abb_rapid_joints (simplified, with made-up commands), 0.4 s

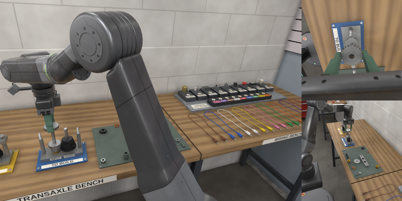R joints -38 38 64 0 77 -51, 551 296 140, 0 0 -100, 100 -3 0, 48. Torso joints 429. Base. Camera -138 215 564, 82 -36 -45, -38 -92 6
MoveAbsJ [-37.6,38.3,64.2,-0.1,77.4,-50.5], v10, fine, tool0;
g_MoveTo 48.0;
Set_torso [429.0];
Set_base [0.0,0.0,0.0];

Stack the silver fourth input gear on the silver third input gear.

MoveAbsJ [-37.7,38.5,64.6,0.0,76.7,-50.5], v20, fine, tool0;
g_MoveTo 38.1;
Set_base [-0.1,0.1,0.0];
